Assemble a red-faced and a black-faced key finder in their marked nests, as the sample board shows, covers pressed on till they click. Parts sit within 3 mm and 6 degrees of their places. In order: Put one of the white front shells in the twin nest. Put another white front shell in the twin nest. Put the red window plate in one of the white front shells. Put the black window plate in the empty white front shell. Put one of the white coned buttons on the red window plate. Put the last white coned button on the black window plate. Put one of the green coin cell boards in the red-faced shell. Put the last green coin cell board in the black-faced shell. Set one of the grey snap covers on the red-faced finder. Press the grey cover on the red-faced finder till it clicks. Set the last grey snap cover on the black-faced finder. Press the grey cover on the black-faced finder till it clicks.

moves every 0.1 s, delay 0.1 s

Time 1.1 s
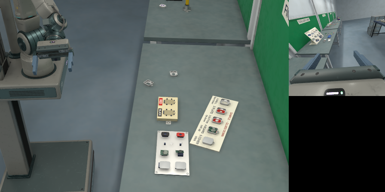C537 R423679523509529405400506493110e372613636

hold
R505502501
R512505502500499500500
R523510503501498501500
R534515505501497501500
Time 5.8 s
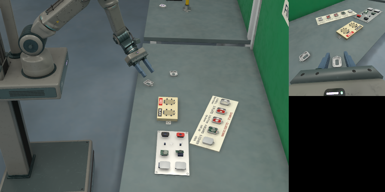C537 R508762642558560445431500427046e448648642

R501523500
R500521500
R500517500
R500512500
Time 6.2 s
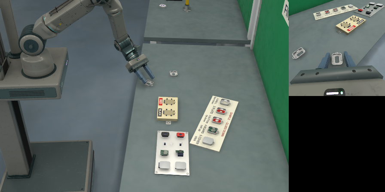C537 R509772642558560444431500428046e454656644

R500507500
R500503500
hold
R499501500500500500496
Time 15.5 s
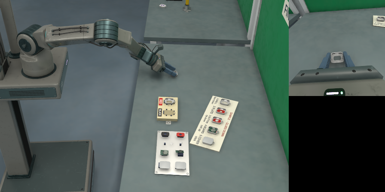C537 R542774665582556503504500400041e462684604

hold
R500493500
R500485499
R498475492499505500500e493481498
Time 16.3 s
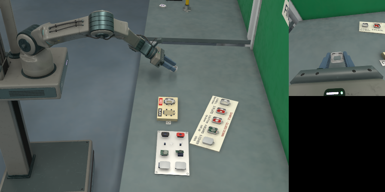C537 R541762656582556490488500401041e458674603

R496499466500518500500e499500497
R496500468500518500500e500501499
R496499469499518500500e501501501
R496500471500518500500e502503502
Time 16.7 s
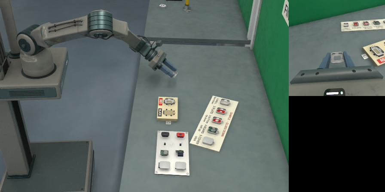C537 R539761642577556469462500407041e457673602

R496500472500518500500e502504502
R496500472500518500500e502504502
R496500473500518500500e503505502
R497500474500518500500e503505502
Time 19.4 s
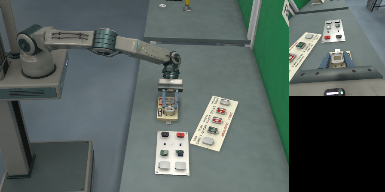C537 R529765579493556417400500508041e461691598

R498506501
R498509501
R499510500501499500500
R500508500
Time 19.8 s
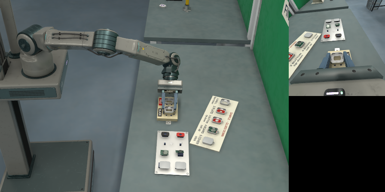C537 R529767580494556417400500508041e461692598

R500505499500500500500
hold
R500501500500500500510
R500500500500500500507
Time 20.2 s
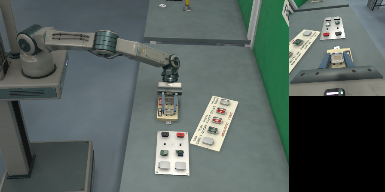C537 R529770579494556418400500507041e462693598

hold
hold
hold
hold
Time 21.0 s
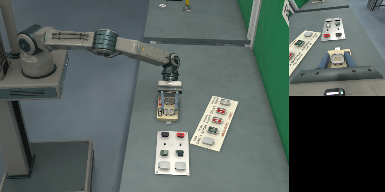C537 R529767579494556418400500507048e461691597

R506487485500485499500e487480483
R506492484500483499484e484481480
R505497484500482500500e484484480
R505498486500482500500e484484482
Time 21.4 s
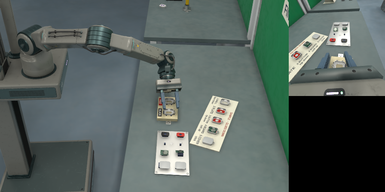C537 R531762573511556418401501487044e456683590

R505500487500482500500e484487482
R505500487500482500500e483488482
R505500487500482500500e482489482
R505500488500482500500e482491482
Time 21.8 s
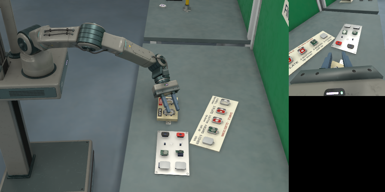C537 R533761567532556424408500461032e449677582

R505500489500482499500e482492482
R504500489500482499500e481493482
R504500489500482500500
R504500488500482500500
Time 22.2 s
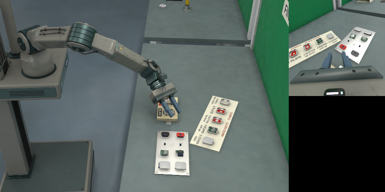C537 R535761562552556435422501438032e441674575

R505500489500482500500
R505501488500482499500
R505501488500482499500
R504500488500482500500e480505481
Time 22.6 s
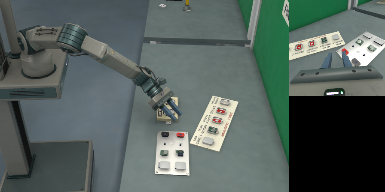C537 R538762557569555453444500417032e431672566

R504500488500482500500
R504501487500482500500
R505502486500482500500e481517480
R506503486500483499500e481523479
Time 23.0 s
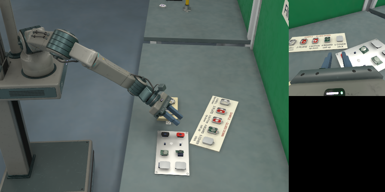C537 R539762552578556470464500407032e425675561

R505507485500484499500e484527481
R504510487500485499500e488527485
R502512492500490499500e493523490
R501512497500495500500e497517494
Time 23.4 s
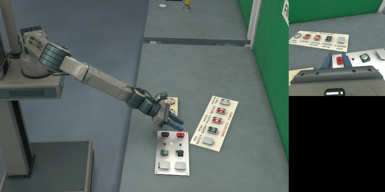C537 R541765546583555490488500401032e418685553

R501508500
hold
hold
hold
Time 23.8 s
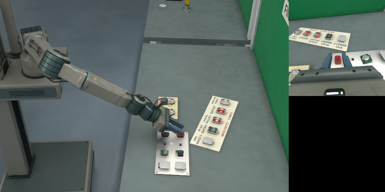C537 R542768545583555494492500400032e418690551

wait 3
R499502500
R499505499
R499508499
R499508499
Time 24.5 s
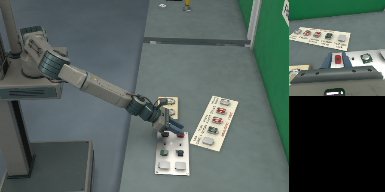C537 R541769545583555494492500400032e417691551

R499507500e497510497
R500504500e497509497
R500502499e498506498
Re498502499
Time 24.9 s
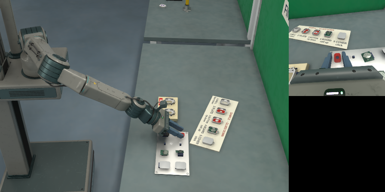C537 R541772545583555494492500400032e416695550

hold
R500500500500501500496
hold
R500500501500500500496
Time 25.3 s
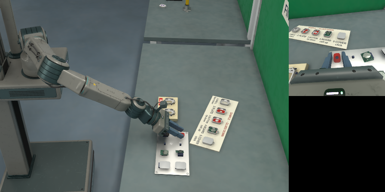C537 R541772545583555493492500400028e416695550

hold
R500499500500500500496
hold
R500500500500500500496
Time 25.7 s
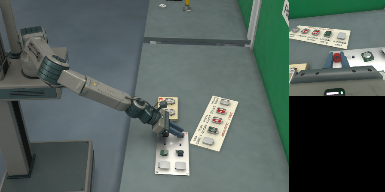C537 R541772545583555493492500400022e416695550

hold
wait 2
R500494500
R499486501
R498478509e495483501
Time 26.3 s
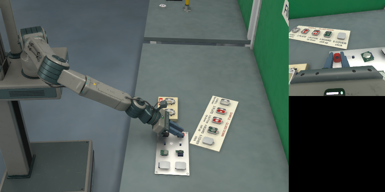C537 R541772545583555493492500400022e416694550

R497473518e492485499
R495480532
R493490543
R493497548
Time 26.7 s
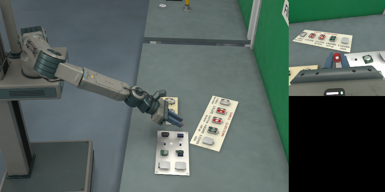C537 R539762555583555493492500400022e413689549

R493499549
R492501549
R492502549e507513501
R493501549
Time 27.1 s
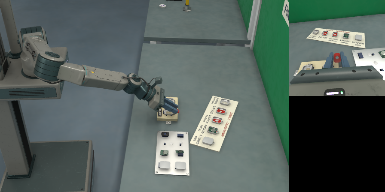C537 R537762573583555493492500400022e413691549

R493501548
R493503545
R494507539e514514505
R496510524e511517504
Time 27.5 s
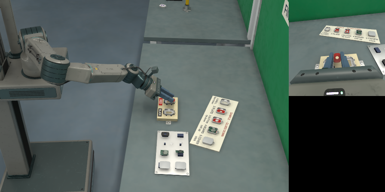C537 R534762594583555493492500400022e419695551

R498512511e505514501
Re503508501
R500503500
hold
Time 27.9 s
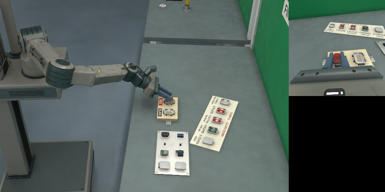C537 R533766601583555493492500400022e422701552

R500500500
hold
hold
hold
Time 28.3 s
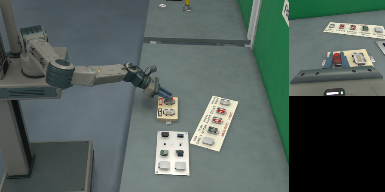C537 R532767601583555493492500400022e422701552

R500503500500501499500
R500505500
R500505500
R500503500
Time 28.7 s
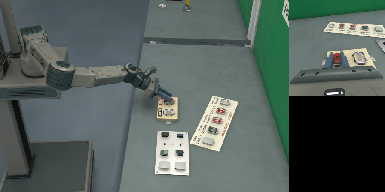C537 R533768601583555492491500400022e422702552

R500502500
R500501500500500500510
R500500500500500500504
hold
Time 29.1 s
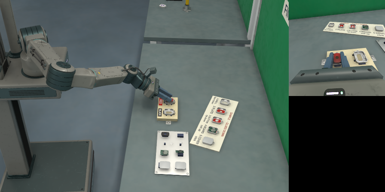C537 R533769601583555492491500400028e422703552

hold
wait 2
R500493500
R499485496
R497482481
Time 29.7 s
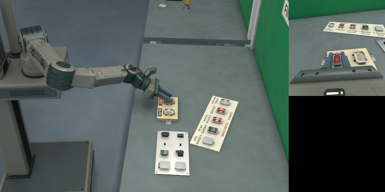C537 R533768601583555492491500400026e422702552

R495485465500500501506
R494492452e472484489
R494497448e471491489
R493501446e472493490
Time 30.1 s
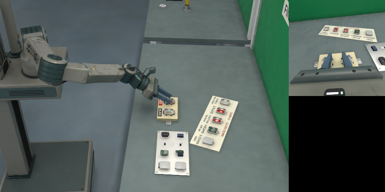C537 R531762588583555492491500400032e414694549

R493501445500499500500e476490493
R493502445e480491495
R493502446500500501500e482497495
R493507450e486504495
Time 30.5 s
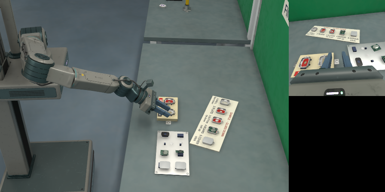C537 R528762564583555493492500400032e403690546

R494513458e491507496
R497517474e495515496
R499516491e497520496
R500511499e497516497
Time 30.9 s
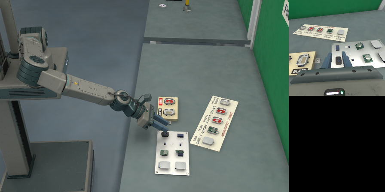C537 R525767546583556493492500400032e399693544

hold
R500500500
hold
hold
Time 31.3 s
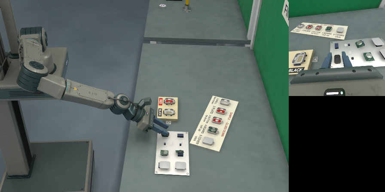C537 R525770546583556493491500400032e398697543

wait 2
R500503500
R499507500499499500500
R499508500
R500506500500500500500
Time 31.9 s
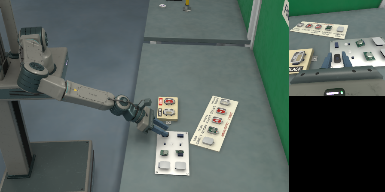C537 R525771546583556493492499400032e398699543

hold
hold
R500499500500500500496
hold
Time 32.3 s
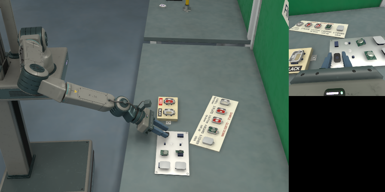C537 R525773546583556493492500400032e398700543

R500500500
R500500500500500500496
hold
R500500500500500500496
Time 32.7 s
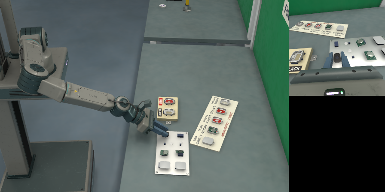C537 R525772546583556493492500400024e398700543

hold
R500500500500500500496
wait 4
R500494500
R500487501
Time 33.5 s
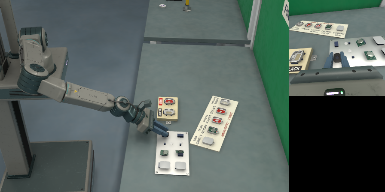C537 R525772546583556493492500400022e398700543

R501478509
R503473519
R505480532
R507491543
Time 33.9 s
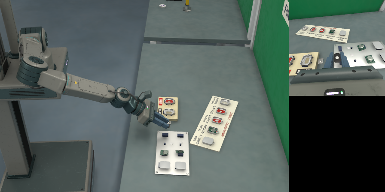C537 R526763551583556493492500400022e398693544

R509498549
R508501549
R507504545e517519503
R507507539
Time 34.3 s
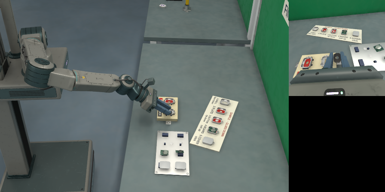C537 R529762572583556493492500400022e404695545

R504510525
R502511511
R500508503
R500503500
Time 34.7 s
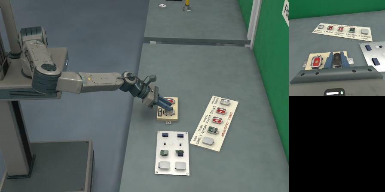C537 R531766581583556493492500400022e410702546

hold
hold
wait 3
R500501500
R500503500
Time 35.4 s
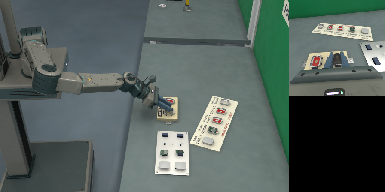C537 R531767581583556493492500400022e410703546

R500505500
R500505500
R500504500
hold
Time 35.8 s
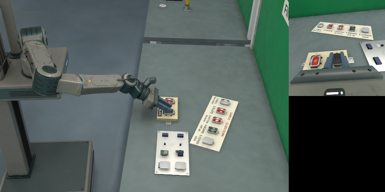C537 R531769581583556493492500400022e410704546

hold
R500500500500500500510
R500500500500500500504
R500500500500500500496
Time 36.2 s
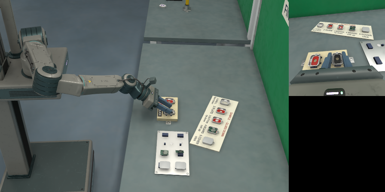C537 R531769581583556493492500400032e410705546

hold
hold
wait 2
R500493499
R500486498500501500497
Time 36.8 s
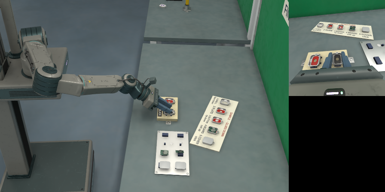C537 R531769581583556493492500400028e410705546

R501484490501506500500
R504486482501512500500e502495501
R505490477500516500500e505500502
R505495477500518501496e510503504
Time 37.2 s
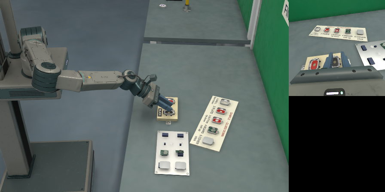C537 R532762575581556484480501402025e411701547

R504498478501518501500e513506505
R504500480501518501500
R504501480500519500500
R504501482500519500500
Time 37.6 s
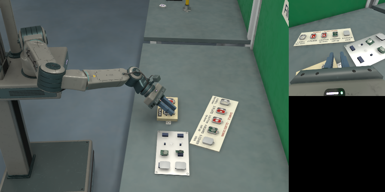C537 R533762567575557466458501409021e415702548

R504500482501518501500e517504509
R503500481501518501500e517507509
R503500482501518501500
R503500483500518501500
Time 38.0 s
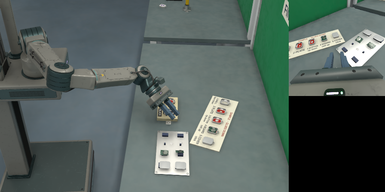C537 R535762559562558448435502424021e422704552

R503501483500518501500
R503501483501519500500e519507513
R503500482501519500500e521508513
R503500482500518501500e521505516
